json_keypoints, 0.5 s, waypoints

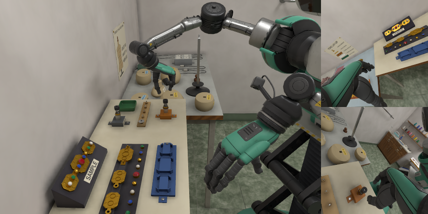R 467 -389 956, -2 -1 -100, -97 -26 2, 22, tips 15 21 125, 16 73 126, 6 43 75, -10 40 66, -21 39 59. L 458 180 992, 0 0 -100, -100 0 0, 96, tips 15 12 123, 21 -106 124, 4 -106 125, -12 -107 122, -28 -104 102. Base. Camera 696 551 1388, -19 -86 -47, -97 24 -5
{"right": {"points": [468.6, -388.2, 1076.3, 487.0, -383.6, 955.9, 446.4, -394.3, 956.6], "thumb": [15.0, 21.0, 124.9], "index": [15.5, 72.8, 125.8], "middle": [6.3, 43.2, 74.6], "ring": [-10.1, 40.4, 65.9], "little": [-21.3, 38.7, 59.3]}, "left": {"points": [457.7, 180.0, 1112.5, 399.8, 180.0, 992.4, 515.8, 179.9, 992.5], "thumb": [15.1, 12.0, 123.1], "index": [21.1, -105.7, 124.2], "middle": [4.0, -106.2, 125.3], "ring": [-12.5, -106.9, 121.5], "little": [-28.1, -104.4, 102.2]}, "base": [0.0, 0.0, 0.000]}

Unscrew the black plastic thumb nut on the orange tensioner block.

{"right": {"points": [466.2, -398.5, 1021.3, 485.3, -403.3, 901.1, 444.1, -395.9, 901.5], "thumb": [15.1, 21.0, 124.9], "index": [15.5, 72.5, 125.8], "middle": [6.3, 43.3, 74.8], "ring": [-10.3, 40.5, 66.0], "little": [-20.7, 38.7, 59.9]}, "left": {"points": [457.4, 180.1, 1112.2, 399.5, 180.1, 992.2, 515.5, 180.1, 992.2]}, "base": [0.1, 0.1, 0.000]}
